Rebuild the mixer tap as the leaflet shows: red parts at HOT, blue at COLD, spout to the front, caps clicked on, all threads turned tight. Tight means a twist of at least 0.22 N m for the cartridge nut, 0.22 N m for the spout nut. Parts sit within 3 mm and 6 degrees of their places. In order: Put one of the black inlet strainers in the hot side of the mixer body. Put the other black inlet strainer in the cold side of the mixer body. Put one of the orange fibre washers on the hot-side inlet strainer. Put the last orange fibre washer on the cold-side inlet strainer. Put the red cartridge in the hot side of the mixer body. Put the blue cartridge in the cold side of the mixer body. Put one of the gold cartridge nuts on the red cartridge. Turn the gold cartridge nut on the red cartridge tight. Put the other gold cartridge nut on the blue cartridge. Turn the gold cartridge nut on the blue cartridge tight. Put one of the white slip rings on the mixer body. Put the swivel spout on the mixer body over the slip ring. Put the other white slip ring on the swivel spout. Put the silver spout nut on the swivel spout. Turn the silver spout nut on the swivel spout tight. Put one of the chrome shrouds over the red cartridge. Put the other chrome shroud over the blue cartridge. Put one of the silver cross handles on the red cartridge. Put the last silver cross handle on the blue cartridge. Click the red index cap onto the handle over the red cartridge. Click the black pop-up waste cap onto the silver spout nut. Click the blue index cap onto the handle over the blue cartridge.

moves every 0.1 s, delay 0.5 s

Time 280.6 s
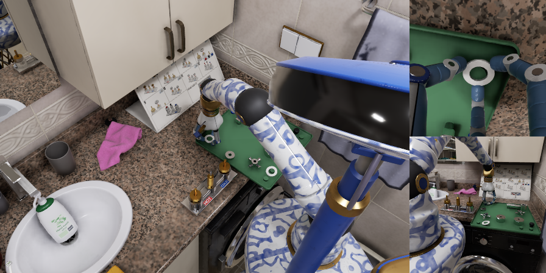C551 R510761462500600501450500587035t500476646i522513646m476514647e534654398

R500476477500482500500
R500474466500477500500t500506498m509496497
R500473456500474500500t500507498i492495497m511495497
R501472449500474499500t500508497i490495496m512495496e520469464
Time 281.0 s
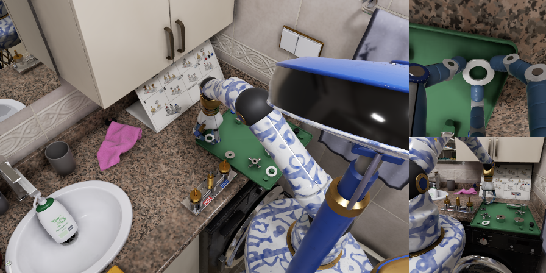C551 R510759461500600501449500586035t500476646i522513646m477513646e535653397

R500471445499473499500i490494496m512494495e523471462
R500472447499473499500t500508497m512493495
R500474451499473499500
R500479457499473499500
